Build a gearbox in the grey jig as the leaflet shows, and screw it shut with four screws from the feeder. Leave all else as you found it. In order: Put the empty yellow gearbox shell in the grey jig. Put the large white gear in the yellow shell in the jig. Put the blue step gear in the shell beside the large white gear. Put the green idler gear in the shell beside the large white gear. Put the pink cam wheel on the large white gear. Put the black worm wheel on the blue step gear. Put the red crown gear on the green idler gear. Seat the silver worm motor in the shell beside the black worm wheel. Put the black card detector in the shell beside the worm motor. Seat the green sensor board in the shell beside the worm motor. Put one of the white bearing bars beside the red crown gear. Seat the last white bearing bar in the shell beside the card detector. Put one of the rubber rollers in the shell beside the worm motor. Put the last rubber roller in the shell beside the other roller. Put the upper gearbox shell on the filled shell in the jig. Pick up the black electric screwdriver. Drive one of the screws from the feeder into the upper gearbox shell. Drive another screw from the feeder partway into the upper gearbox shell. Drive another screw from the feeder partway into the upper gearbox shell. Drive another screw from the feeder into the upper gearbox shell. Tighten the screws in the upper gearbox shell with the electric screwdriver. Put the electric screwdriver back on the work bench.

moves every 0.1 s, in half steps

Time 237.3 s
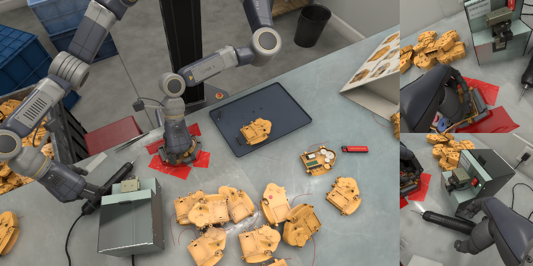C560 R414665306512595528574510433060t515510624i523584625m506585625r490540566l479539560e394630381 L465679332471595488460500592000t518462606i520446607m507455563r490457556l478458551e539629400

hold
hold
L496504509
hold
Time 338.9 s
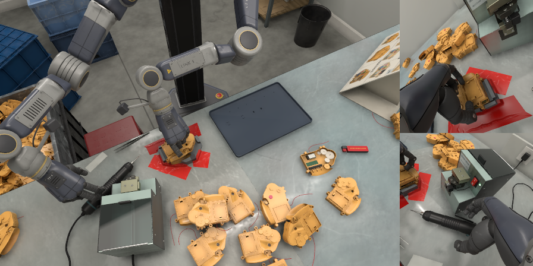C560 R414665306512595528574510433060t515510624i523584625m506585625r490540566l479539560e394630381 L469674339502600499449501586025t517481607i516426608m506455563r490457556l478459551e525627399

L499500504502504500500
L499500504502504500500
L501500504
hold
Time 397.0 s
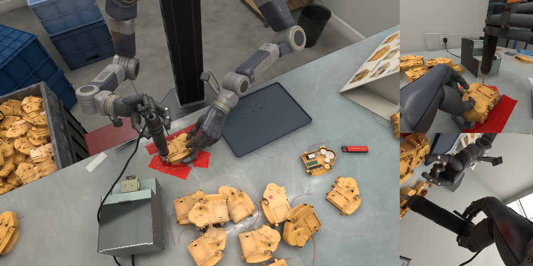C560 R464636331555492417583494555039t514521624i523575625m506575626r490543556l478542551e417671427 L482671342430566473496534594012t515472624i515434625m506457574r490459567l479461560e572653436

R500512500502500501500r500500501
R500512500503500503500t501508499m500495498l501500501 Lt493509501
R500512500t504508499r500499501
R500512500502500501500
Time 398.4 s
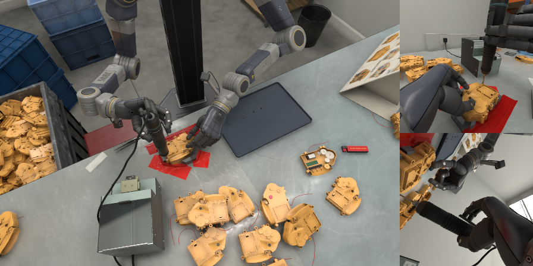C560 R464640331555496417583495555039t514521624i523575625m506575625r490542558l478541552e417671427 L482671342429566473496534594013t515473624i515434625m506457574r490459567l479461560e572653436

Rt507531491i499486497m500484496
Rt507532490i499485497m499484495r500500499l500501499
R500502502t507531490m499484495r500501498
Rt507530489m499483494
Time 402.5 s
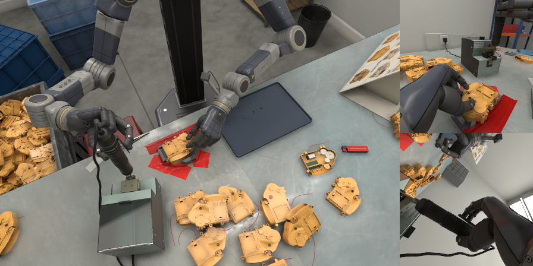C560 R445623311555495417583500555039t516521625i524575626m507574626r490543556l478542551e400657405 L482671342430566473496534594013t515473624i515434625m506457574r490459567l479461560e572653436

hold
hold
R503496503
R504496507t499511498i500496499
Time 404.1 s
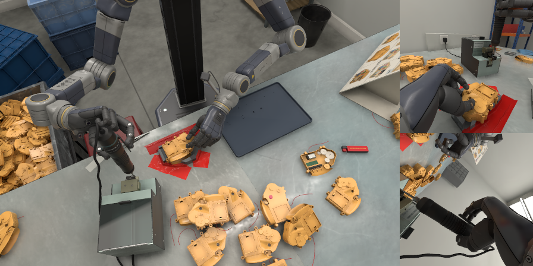C560 R445623311555494417583501555039t516521624i523575626m506574626r490542558l478542552e400658405 L482671342430566473496534594013t515472624i515434625m506457574r490459567l479461560e572653436

hold
hold
hold
hold
R499496502
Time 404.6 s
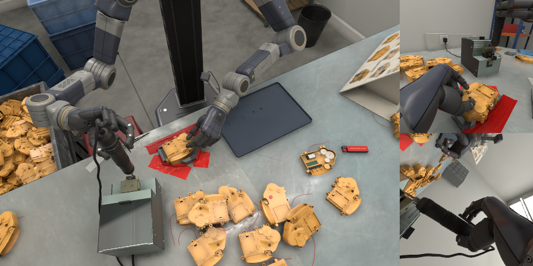C560 R445624311555494417583501555039t516521624i523575626m506574626r490542558l478542552e400658405 L482671342430566473496534594013t515472624i515434625m506457574r490459567l479461560e572653436

R497498503
R497498503
hold
Lt495505500
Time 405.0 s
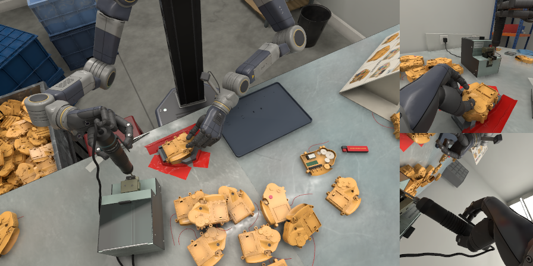C560 R444623311555494417583501555039t516521624i523575626m506574626r490542558l478542552e400658405 L482671342430566473496534594012t515472624i515434625m506457574r490459567l479461560e572653436

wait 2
R499498502
R499500502
R499502502
R500502502 Lt495505501
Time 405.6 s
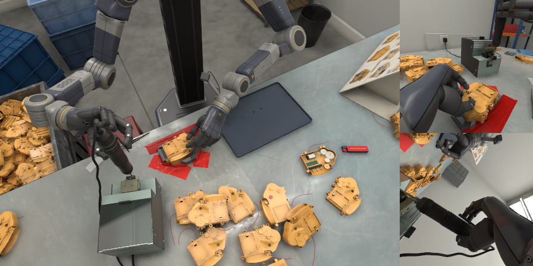C560 R444624311555494417583501555039t516521624i523575626m506574626r490542558l478542552e400658405 L482671342430566473496534594013t515473624i515434625m506457574r490459567l479461560e572653436

R500502502
R502502501
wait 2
R500500502
Lt496505501
hold
R500496502
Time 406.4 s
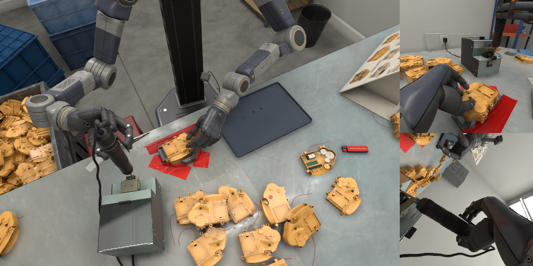C560 R444625311555494417583501555039t516521624i523575626m506574626r490542558l478542552e400658406 L482671342430566473496534594012t515472625i515434625m506457574r490459567l479461560e572653436

R500490502
R500478502
R500468502t498509499i500496499m500495499 Lt496506500
R500476502
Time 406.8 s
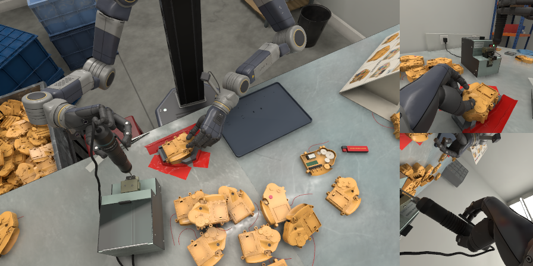C560 R444621311555495417583501555039t516521624i523575626m506574626r490542558l478542552e400657404 L482671342430566473496534594013t516472625i515434625m506457574r490459567l479461560e573653436

hold
hold
Lt495506501
hold
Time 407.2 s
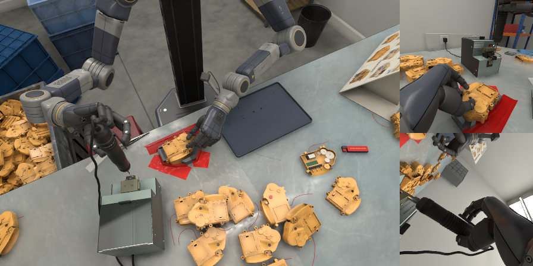C560 R444620311555494417583501555039t516521625i523575625m506574626r490542558l478542552e399657404 L482671342430566473496534594013t516473624i515434625m506457574r490459567l479461560e572653436

R501498506
R500496516e495504512
R502496531
R512502548 Lt495505500
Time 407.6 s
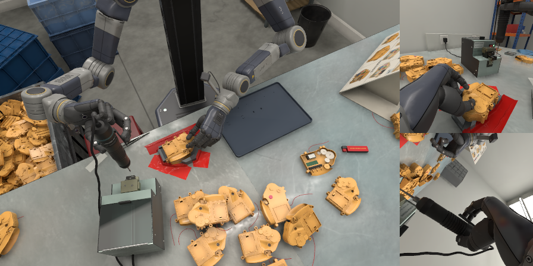C560 R444620315555494417584501555039t516521625i523575625m506574626r490542558l478542552e399658406 L482671342430566473496534594013t516473624i515434625m506457574r490459567l479461560e572653436

R526510562500500500500
R536514569
R541518572500500498500
R541520574
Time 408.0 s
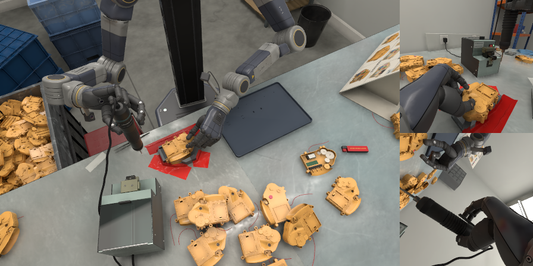C560 R451623329554494416584500554039t516521625i523575625m506574626r490542558l478542552e407666418 L482671342430566473496534594013t515473624i515434625m506457574r490459567l479461560e572653436

R541520574501498498500
R540524566 Lt495505501
R537528555
R531530540
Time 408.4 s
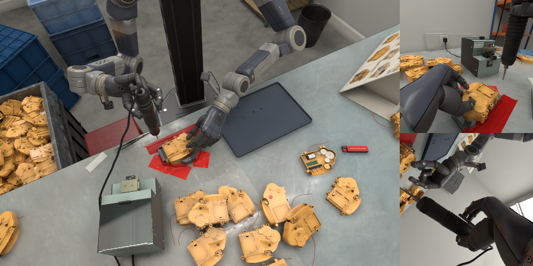C560 R459629343555494416584499555039t516521625i523575625m506574626r490542558l478542552e421672432 L482671342430566473496534594013t516472624i515434625m506457574r490459567l479461560e572653436

R525532525
R516528513 L500506500
R506520507
R500510502
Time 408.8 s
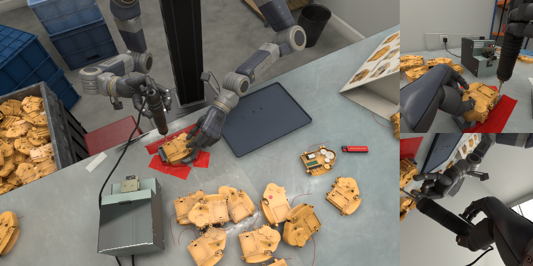C560 R463635347555494417583499555039t516521625i523575625m506574626r490542558l478542552e428673437 L482671342429566473496534594012t516472624i515434625m506457574r490459567l479461560e572653436

hold
hold
hold
hold
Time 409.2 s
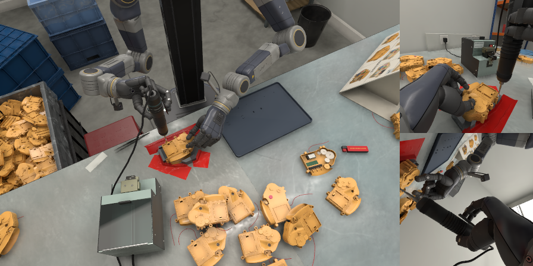C560 R463636347555494417583499555039t516521625i523575625m506574626r490542558l478542552e428673437 L482671342430566473496534594012t516472624i515434625m506457574r490459567l479461560e572653436

Lt495506501
hold
hold
hold
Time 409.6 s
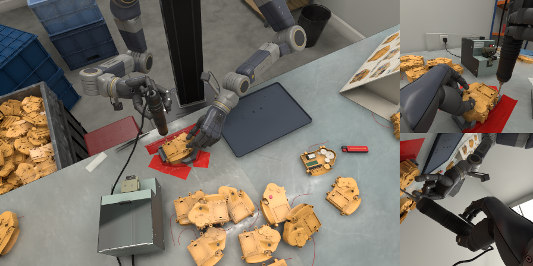C560 R463636347555494417583499555039t516521625i523575625m506574626r490542558l478542552e428673437 L482671342429566473496534594013t516472625i515434625m506457574r490459567l479461560e572653436

hold
hold
R500500500
R501500498
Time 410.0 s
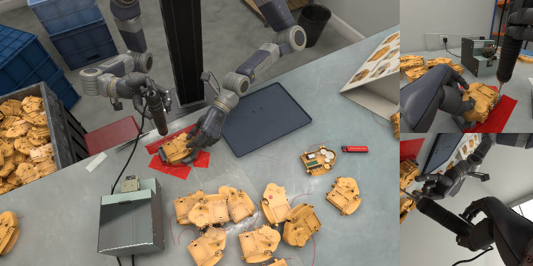C560 R463636347555494417583499555039t516521625i523575625m506574626r490542558l478542552e428673437 L482671342430566473496534594013t516472625i515434625m506457574r490459567l479461560e572653436

R501500498
R500500500
R499504502
R499506502
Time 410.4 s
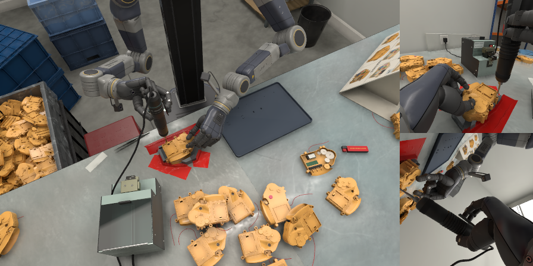C560 R463637346555494417583499555039t516521625i523575625m506574626r490542558l478542552e428673437 L482671342430566473496534594013t516472625i515434625m506457574r490459567l479461560e572653436

Lt495506500
hold
hold
R500500502
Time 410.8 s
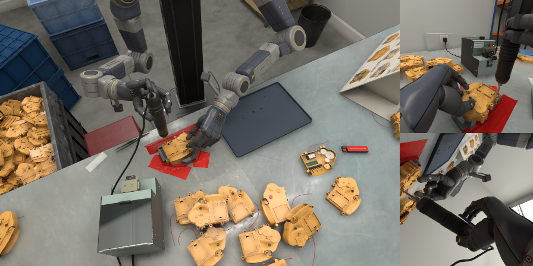C560 R463637346555494417583499555039t516521625i523575625m506574626r490542558l478542552e428673438 L482671342430566473496534594013t516473624i515434625m506457574r490459567l479461560e572653436

R502502501
R500504502
R501506504
R500508502
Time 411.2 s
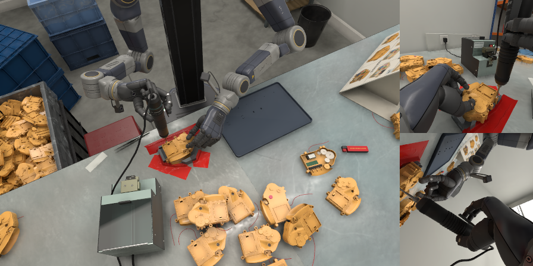C560 R463639346555494417583499555039t516521625i523575625m506574626r490542558l478542552e429673438 L482671342430566473496534594013t516473624i515434625m506457574r490459567l479461560e572653436

R500508502
Lt494506501
hold
hold
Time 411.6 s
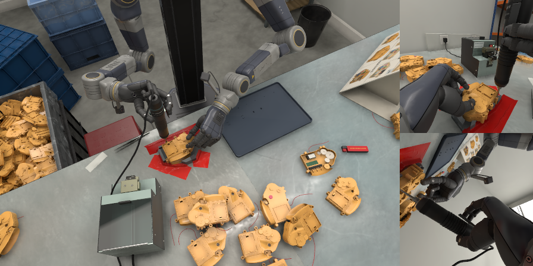C560 R463640346555494417583499555039t515521625i523575625m506574626r490542558l478542552e429673439 L482671342430566473496534594013t516473624i515434625m506457574r490459567l479461560e572653436

hold
hold
R500500500
hold
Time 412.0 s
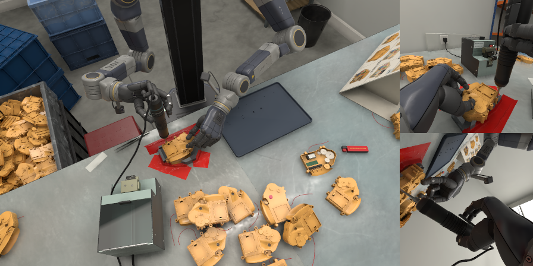C560 R463640346555494417583499555039t515521625i523575625m506574626r490542558l478542552e429673439 L482671342429566473496534594013t516472624i515434625m506457574r490459567l479461560e572653436

hold
Rt499512497i500495499m500493498l501499500
R500502502t500522495i499490499m500489497r500500501l501499501
Rt501532489i499485497m500484494r499500500l501500500
Rt502533489i499484497m499483494r500501499
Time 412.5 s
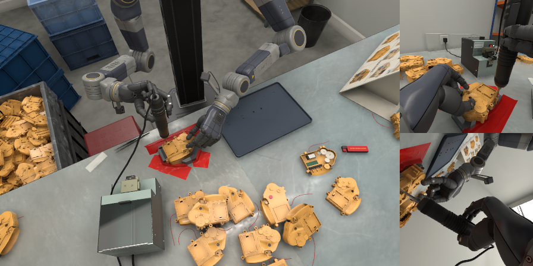C560 R463640346555494417583499555033t514525624i523573625m507574625r490542558l479541553e429673439 L482671342429566473496534594013t516472624i515434625m506457574r490459567l479461560e572653436

Rt503531489m499482494l500501499
Rr500501498
R500502502l500500499
Rl500500499
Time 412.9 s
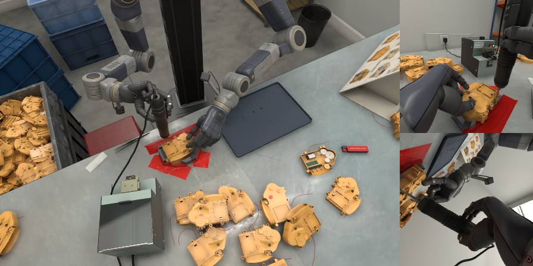C560 R463641346555494417583499555032t514526624i523572625m507573625r490543556l478542551e430673439 L482671342429566473496534594013t516472624i515434625m506457574r490459567l479461560e572653436

hold
hold
hold
hold
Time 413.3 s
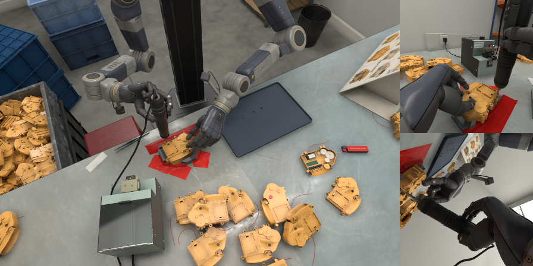C560 R463641346555494417583499555032t514526624i523572625m507573625r490543556l478542551e430673439 L482671342429566473496534594013t516472624i515434625m506457574r490459567l479461560e572653436

Rt505529490
hold
hold
hold
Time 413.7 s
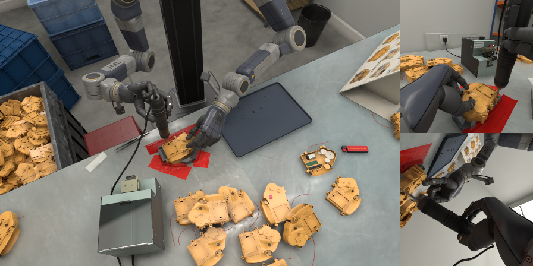C560 R463641346555494417583499555032t515525624i524571625m507573625r490543556l478542551e430673439 L482671342429566473496534594013t516472624i515434625m506457574r490459567l479461560e572653436

hold
hold
hold
hold
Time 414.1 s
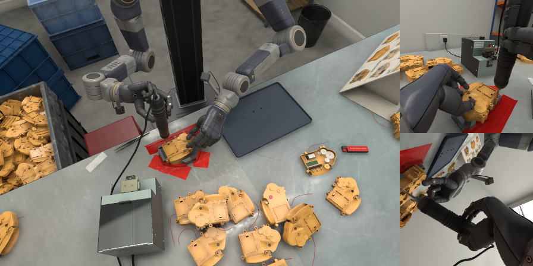C560 R463641346555494417583499555032t515525624i524571625m507573625r490543556l478542551e430673439 L482671342429566473496534594013t516472624i515434625m506457574r490459567l479461560e572653436

hold
hold
hold
hold
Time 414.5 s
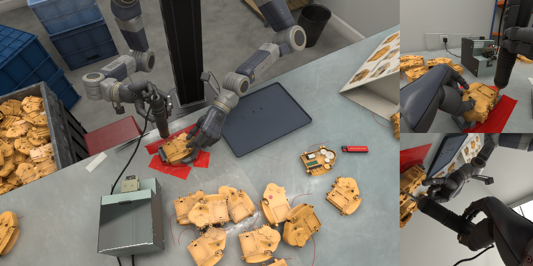C560 R463641346555494417583499555032t515525624i524571625m507573625r490543556l478542551e430673439 L482671342430566473496534594013t516472624i515434625m506457574r490459567l479461560e572653436

hold
hold
hold
Rt505530489i498487497
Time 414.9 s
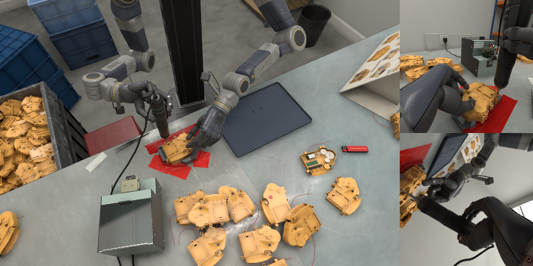C560 R463641346555494417583499555032t515525624i524571625m507573625r490543556l478542551e430673439 L482671342430566473496534594013t516472624i515434625m506457574r490459567l479461560e572653436

Rt505523493i499490498m499487496
Rt505518495i499493499m499489497
R500498502t504515496i499495499m499491498
R500490502t503514497i499495499m499492498
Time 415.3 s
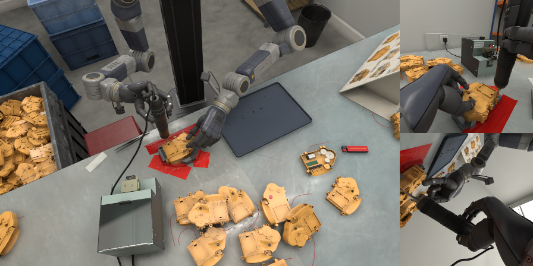C560 R463640346555494417583499555036t516523624i523574625m506574626r490543556l478542551e430673439 L482671342429566473496534594013t516472624i515434625m506457574r490459567l479461560e572653436

R499478502t503513497i499495499m500493498
R497468503t502512497i499495499
R494462501t500512498m500494498
R486448495t497511498
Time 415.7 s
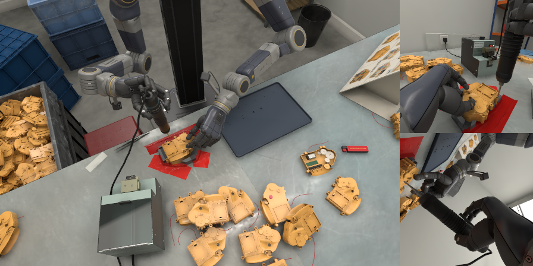C560 R462633346555495417583499555038t520521625i523576625m507573626r490543556l478542551e427673436 L482671342429566473496534594013t515472624i515434625m506457574r490459567l479461560e572653436

R478434485t496510498i500494499
R465438461i500495499m500495499
R457450437
R455464421t497510498
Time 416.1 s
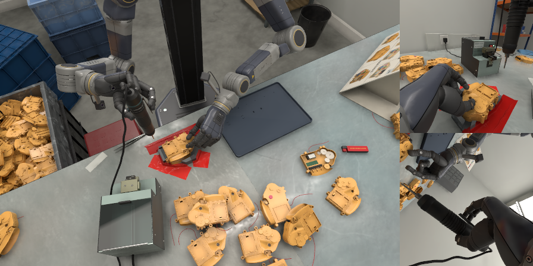C560 R454621335555495417583499555039t518521625i523575625m507574626r490543556l478542551e412669423 L482671342430566473496534594013t515473624i515434625m506457574r490459567l479461560e572653436

R456474414498502500500r500500501l500500501
R460484417e452458440
R464490424i500496500
R474502438t497510499
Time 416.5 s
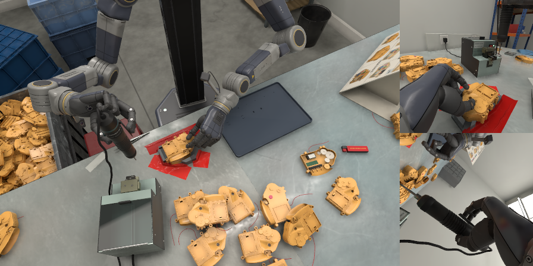C560 R446618317555494417583499555039t518521625i523575625m507574626r490543557l478542552e401660408 L482671342430566473496534594013t515473624i515434625m506457574r490459567l479461560e572653436

R484510454
R494516475
R498516490
R500510500
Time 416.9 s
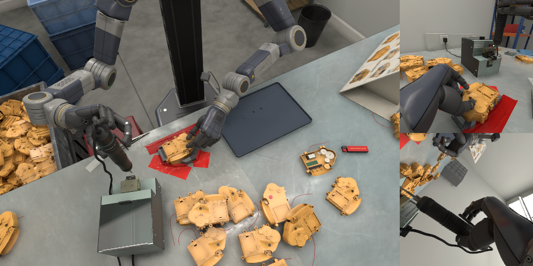C560 R444622311555494417584499555039t517521625i524575626m507574626r490543557l478542552e401658405 L482671342430566473496534594013t515473624i515434625m506457574r490459567l479461560e572653436

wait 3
Lt495506500
hold
R502496501
hold
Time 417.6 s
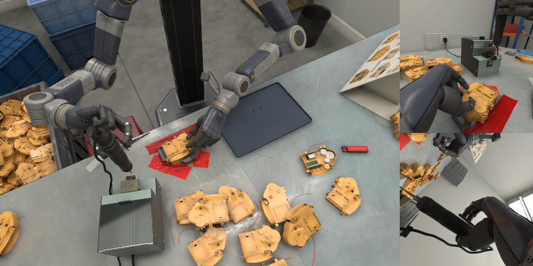C560 R444622311555494416584499555039t517521625i524575626m507574626r490543557l478542552e401658405 L482671342430566473496534594013t515473624i515434625m506457574r490459567l479461560e572653436

R503496503500500502500
hold
R500498502
hold
R501498498
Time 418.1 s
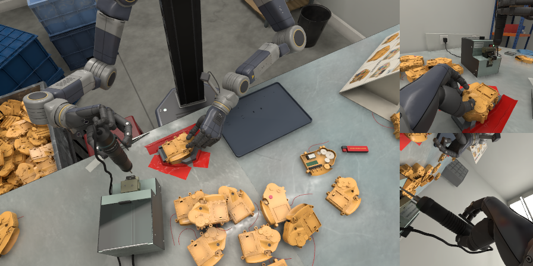C560 R444622312555495416584500555039t517521625i524575626m507574626r490543557l478542552e401658405 L482671342430566473496534594013t515473624i515434625m506457574r490459567l479461560e572653436

R500500494
R500504494
R501506496 Lt495505501
Rt497510498r500499500
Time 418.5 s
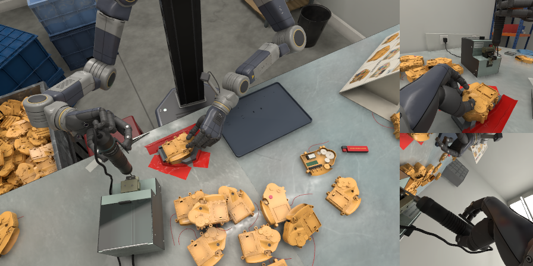C560 R444623310555495416584500555039t517521625i524575626m507574626r490543557l478542552e401657404 L482671342430566473496534594013t515473624i515434625m506457574r490459567l479461560e572653436

hold
hold
hold
hold
R503498503
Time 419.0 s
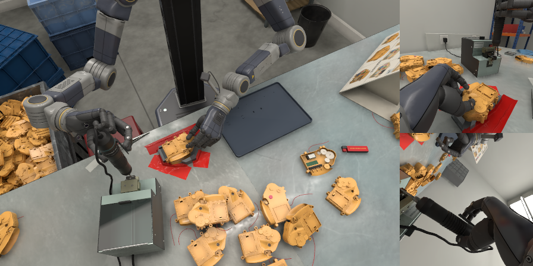C560 R444623310555495416584500555039t516521625i524575626m507574626r490542557l478542552e401657404 L482671342430566473496534594013t515472624i515434625m506457574r490459567l479461560e572653436

R505500503
R505500503
hold
hold
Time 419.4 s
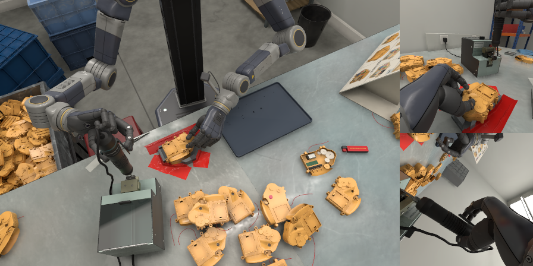C560 R445624310555495416584500555039t516521625i524575626m507574626r490542557l478542552e401658404 L482671342430566473496534594013t515472624i515434625m506457574r490459567l479461560e572653436

hold
R502498501
R502500501
hold
R500502502
R500502502
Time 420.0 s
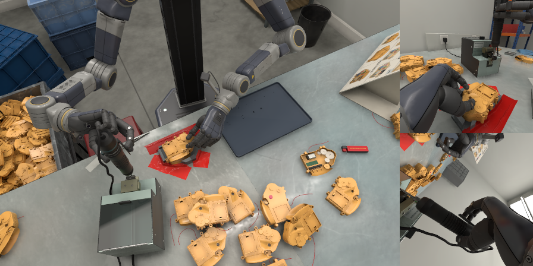C560 R445624310555495416584500555039t516521625i523575626m507574626r490542557l478542552e401658404 L482671342430566473496534594013t515472624i515434625m506457574r490459567l479461560e572653436

R500502502
hold
hold
R500496502
R500492502t500510498
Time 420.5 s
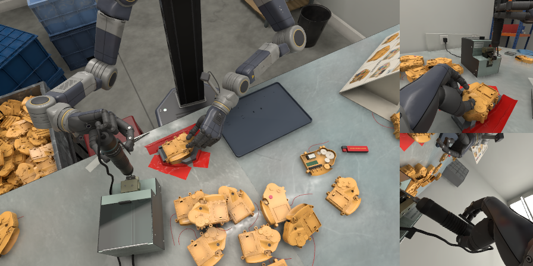C560 R445624310555495416584500555039t515521625i523575626m507574626r490542557l478542552e402658404 L482671342430566473496534594012t516472624i515434625m506457574r490459567l479461560e572653436

R500478502
R500468502
R501476504
hold
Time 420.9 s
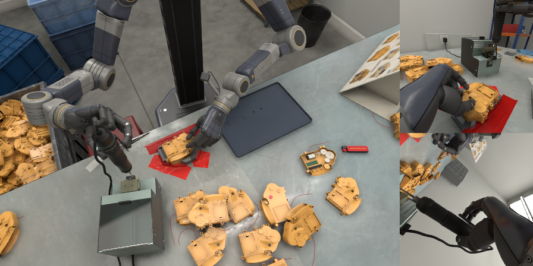C560 R445620310555495416584500555039t516521625i524575626m507574626r490542557l478542552e401657403 L482671342430566473496534594013t515472624i515434625m506457574r490459567l479461560e572653436

R500496502
hold
hold
Lt495506501
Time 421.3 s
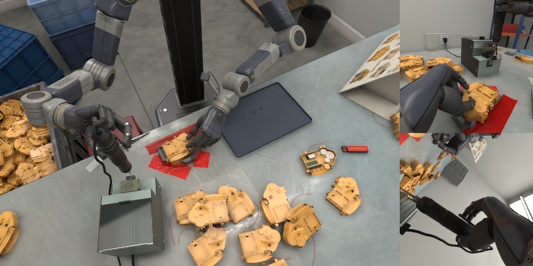C560 R445620310555495416584500555039t516521625i524575626m507574626r490542557l478542552e401657403 L482671342430566473496534594013t515472624i515434625m506457574r490459567l479461560e572653436

hold
R501496510
R502494522
R515500533e504518526
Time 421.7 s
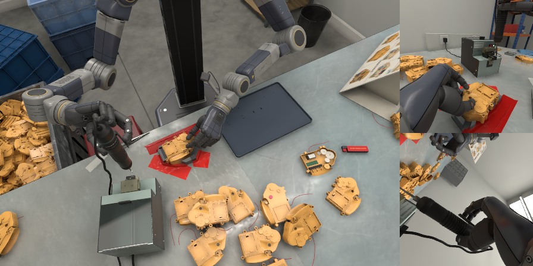C560 R445620313554495416584500554039t516521625i524575626m507574626r490542557l478542552e401657404 L482671342430566473496534594013t516472624i515434625m506457574r490459567l479461560e572653436

R532508544498500499500e515526533
R547514548e526532539
R557518547e535532541
R562520548e537530542
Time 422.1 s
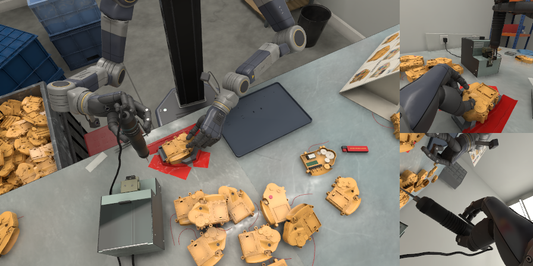C560 R456624323554494416584500554039t516521625i524575626m507574626r490542557l478542552e406664413 L482671342430566473496534594013t516472624i515434625m506457574r490459567l479461560e572653436

R562520548498498499500e540528544
R559522545e540524544
R555522540e537522542
R552522534e534516537
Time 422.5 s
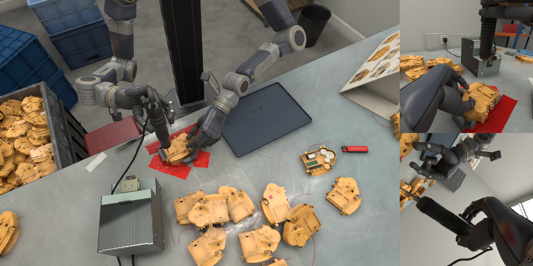C560 R469629332555493417584500555039t516521625i524575626m507574626r490542557l478542552e415670422 L482671342430566473496534594012t516472624i515434625m506457574r490459567l479461560e572653436

R547522529e529514534
R539522523e524510529
R529520517e520508524
R522516513e515506519
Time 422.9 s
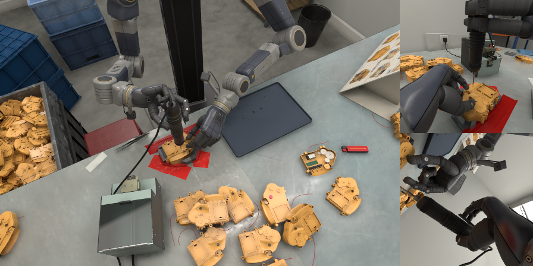C560 R477634337555493417584500555039t516521625i524575626m507574626r490542557l478542552e421672429 L482671342429566473496534594012t516472624i515434625m506457574r490459567l479461560e572653436

R515514509e510504514
R508508506e506502509 Lt494507501
Re501502504
hold
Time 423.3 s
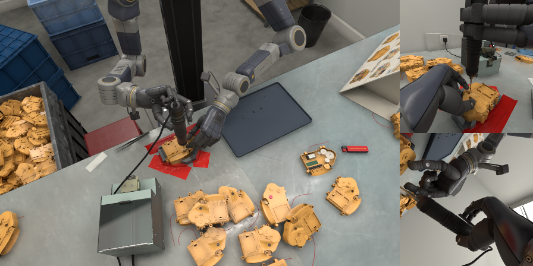C560 R478636338555493417584500555039t516521625i524575626m507574626r490542557l478542552e423672431 L482671342429566473496534594012t516472625i515434625m506457574r490459567l479461560e572653436

R500498500
hold
R502500500
R504500499
